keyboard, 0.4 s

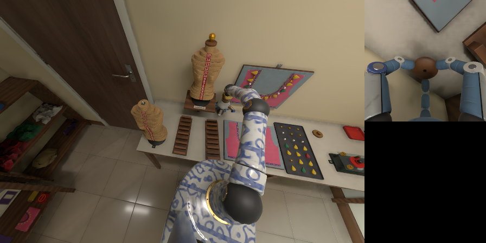R 313 804 604, 1 100 5, -100 2 -9, 47, tips 0 -32 134, 27 15 134, -28 17 135. Base. Camera 831, 0 85 53, 100 0 0

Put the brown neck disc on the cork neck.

> a1 r60 s41 k1 e1 x15
